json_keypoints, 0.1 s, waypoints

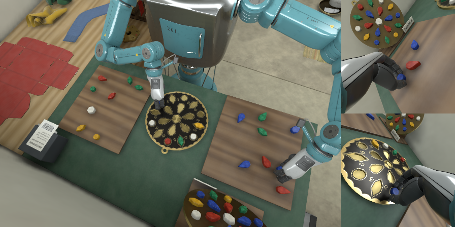R 420 8 22, 0 0 -100, 93 36 0, 25, tips 15 25 124, 21 65 125, 4 66 125. L 519 526 27, 0 0 -100, -94 34 0, 19, tips 15 -28 125, 21 -63 126, 4 -63 126. Base. Camera 720 236 732, -34 -22 -92, -39 92 -7
{"right": {"points": [420.0, 8.2, 142.5, 399.4, -0.2, 22.4, 441.0, 16.1, 22.5], "thumb": [14.8, 25.3, 124.0], "index": [21.0, 64.6, 125.0], "middle": [4.4, 65.5, 125.3]}, "left": {"points": [518.8, 526.0, 147.3, 500.2, 532.9, 27.3, 537.1, 519.4, 27.3], "thumb": [15.3, -28.3, 124.8], "index": [21.2, -62.6, 125.7], "middle": [4.0, -62.6, 126.0]}, "base": [0.0, 0.0, 0.000]}

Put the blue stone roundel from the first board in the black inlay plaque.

{"right": {"points": [420.2, 8.2, 144.9, 389.3, -4.7, 25.0, 451.2, 20.5, 24.9], "thumb": [14.8, 13.0, 124.0], "index": [21.0, 74.1, 125.0], "middle": [4.4, 76.0, 125.3]}, "left": {"points": [518.6, 525.1, 147.2, 506.7, 529.6, 27.2, 530.2, 521.0, 27.2], "thumb": [15.3, -34.7, 122.8], "index": [21.2, -60.2, 124.2], "middle": [4.1, -61.2, 124.4]}, "base": [-0.1, 0.2, 0.000]}
